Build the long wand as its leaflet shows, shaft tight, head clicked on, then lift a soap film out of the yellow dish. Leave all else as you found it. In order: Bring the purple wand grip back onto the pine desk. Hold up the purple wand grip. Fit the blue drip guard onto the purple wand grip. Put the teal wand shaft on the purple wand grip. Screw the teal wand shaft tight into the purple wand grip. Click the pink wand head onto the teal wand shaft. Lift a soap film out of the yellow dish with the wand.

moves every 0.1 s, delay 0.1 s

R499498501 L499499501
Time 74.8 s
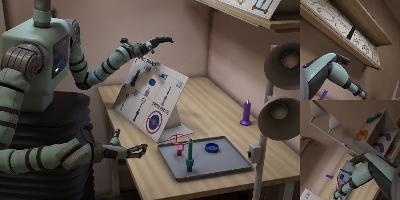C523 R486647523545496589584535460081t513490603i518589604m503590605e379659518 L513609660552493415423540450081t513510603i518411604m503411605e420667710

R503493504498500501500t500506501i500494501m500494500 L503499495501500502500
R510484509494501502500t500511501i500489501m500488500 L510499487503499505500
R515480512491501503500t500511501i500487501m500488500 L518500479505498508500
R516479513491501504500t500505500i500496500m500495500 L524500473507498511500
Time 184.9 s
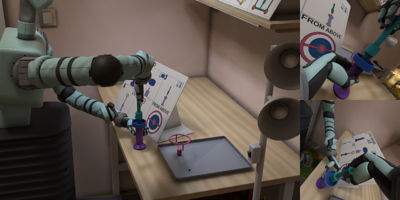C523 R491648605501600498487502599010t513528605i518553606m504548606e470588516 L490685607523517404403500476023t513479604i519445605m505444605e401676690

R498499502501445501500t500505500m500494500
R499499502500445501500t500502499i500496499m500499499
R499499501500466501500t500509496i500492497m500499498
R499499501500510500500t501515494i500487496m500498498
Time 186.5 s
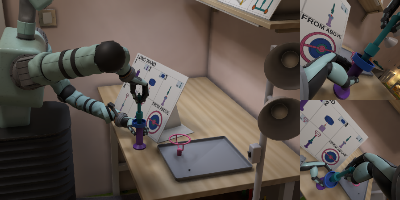C523 R490649606498600501594501534003t511532604i518551605m504543604e472580524 L490685607523517404403500476023t513479604i518444605m505444605e401675690

R500498501498553499500t506514494i499490496e505467563
R500498500498536499500t502506498i500496499
R500498500498514499500t500499500i500501500m500501500
Rt500499500
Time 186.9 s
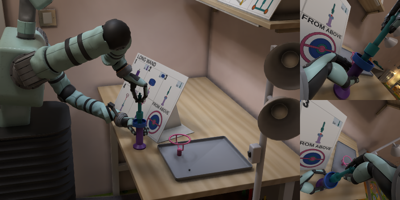C523 R490649606500600501596500473004t511531604i518552605m504543604e475570546 L490685607523517404403500476023t513479604i518444605m504444605e401675689

Rt500499500i500502500m500503500
Rt500499500i500503500m500503500
Rt501497499i500505500m500506500
R500498501500500500500t502494500i500505500m500513501
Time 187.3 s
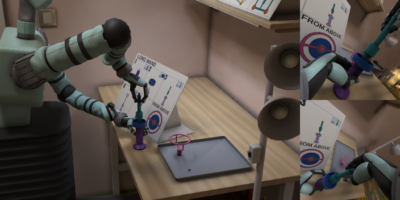C523 R490648606500600500596500472011t510527605i518554605m504546604e474569547 L490685607523517404403500476023t513479604i518444605m504444605e401675690

Rt503494500i500502500m500511501
R499499499t503495500m500506501
Rt501499500i500499500
R499499500
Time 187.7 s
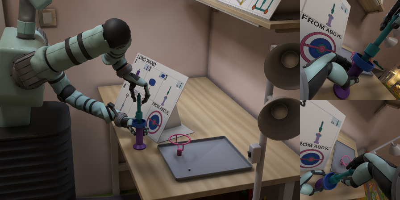C523 R490648606500600500596500472024t513521604i518557605m504557605e474569547 L490685607523517404403500476023t513479604i518445605m504444605e401675689

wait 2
R499499500500477501500
R499499500500454501500
R500499498501447500500
R500499498501445500500e487523448
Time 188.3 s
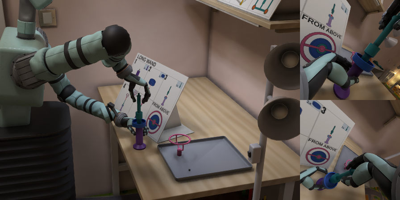C523 R490648606499600499600501506022t513522604i518557605m504556605e474574537 L490685607523517404403500476023t513479604i518445605m504444605e401675689

R499499499501446500500
R499499500501448500500t500502500i500497500m500498500
R500499500501450500500t500505500i500494500m500495500
R500498500501453500500m500495500
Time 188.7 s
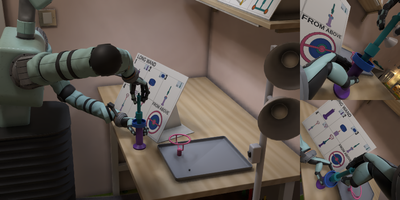C523 R490649606499600498564502577022t513522604i518556605m504556605e469581518 L490685607524517404403500476023t513479604i518445605m504444605e401675689

R501498500501453500500t500504500i500494500m500495500e503520496
R501498501501451501500t500504500i500499500m500495500
R500499501502448501500t500504500m500495500
R499499501502446501500t500504500m500495500
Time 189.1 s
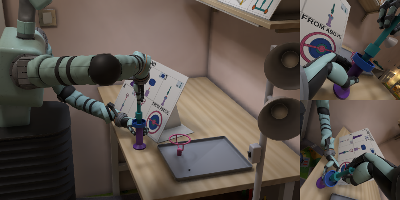C523 R491649605501600498496502600011t513527604i518552606m504550605e470588516 L490685607524517404403500476023t513479604i518445605m505444605e401675689

R499498501501446501500t500504500m500494500
R499498501500446501500t500502499i499495498m500499499e519511540
R498499501500466501500t500508497i499491497m500498498
R499499501499510500500t501515494i499487495m500498497
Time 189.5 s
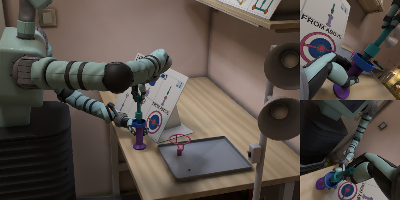C523 R491648606500600501424500565007t513530605i518553606m504545606e477597529 L490685606523517404403500476023t513479604i518445605m505444605e401675689

R499499499499542500500t501517493i499487495m500497498
R498498498500553500500e482487465
R499498499500555499500t504516494
R500499500500554499500i500488496
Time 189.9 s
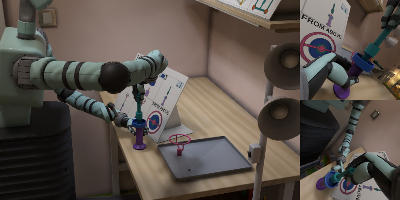C523 R490649606500600499459500591004t510531604i517551605m503545604e473594521 L490685607524517404403500476023t513479604i518445605m505444605e401675690

R499498501500551500500
R499498501501548500500
R499499501501546499500
R499498501500547499500
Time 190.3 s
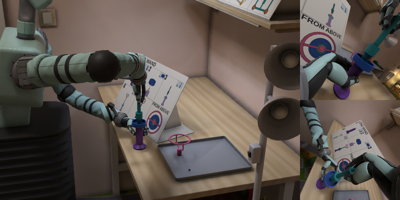C523 R490649605499600499535501594004t510531604i519550605m503544604e468584515 L490685607523517404403500476023t513479604i518444605m505444605e401675690

R499498501500550499500e511491524
R500498502500553499500t506516494
R500498502500554499500
R500498501499554499500e512477556
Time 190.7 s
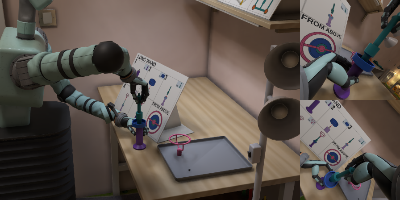C523 R490649606499600500590501544003t510531604i519550605m503544604e472579525 L490685607523517404403500476023t513479604i518444605m505444605e401675690

R500498501499553499500t506514495i498490496m500498499e504468563
R499498501498536499500t503506499i499496499m500499500
R499498500498514499500t500499500i500501500m500501500
R500498499
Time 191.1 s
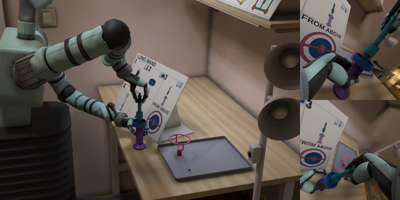C523 R490649606500600501597500474004t510530604i518550605m503544604e474569547 L490685607523517404403500476023t513479604i518444605m505444605e401675689

Rt500499500i501502500m500502500
Rt501499499i500503500m500503500
Rt501497499i500505500m500506500
Rt503495500i500505500m500509501
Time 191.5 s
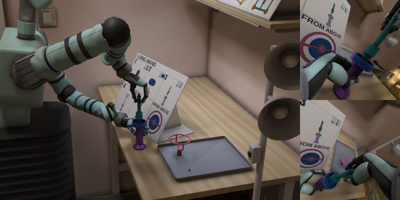C523 R490649606500600500596500472010t509527604i519552605m503546604e474568548 L490685607523517404403500476023t513479604i518444605m504444605e401675690

Rt504494500i499503500m500508501
Rt503496501
Rt501499500m500503500
hold
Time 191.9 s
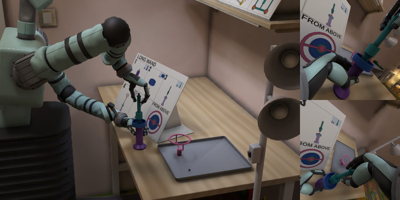C523 R490649606500600500596500472023t513521604i518557605m503556605e474568548 L490685607523517404403500476023t513479604i518445605m505444605e401675690

Rt500501500
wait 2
R499499500500477500500
R499499500500454501500
R500499498501447500500
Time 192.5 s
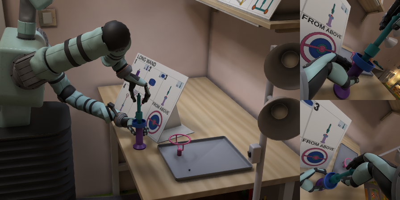C523 R490649606499600499600501496022t513522604i518557605m503557605e474570543 L490685607523517404403500476023t513479604i518445605m505444605e401675689

R500499498501446500500
R499499499501446500500e484514455
R499498500501447500500t500502500i500498500m500498500
R500498500501450500500t500505500i500495500m500496500
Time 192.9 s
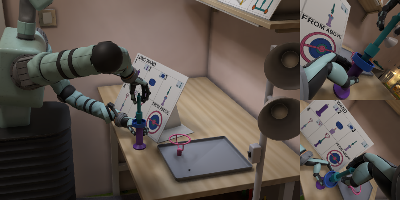C523 R490649606499600499571502570022t513522604i518557605m503557605e470580521 L490685607524517404403500476023t513479604i518445605m505444605e401675690

R501498500501454500500m500496500e497511490
R501498501501455500500t500504500i500495500m500496500e504526495
R501499501501451501500t500504500i500499500m500496500
R500499500501447501500t500504500m500496500
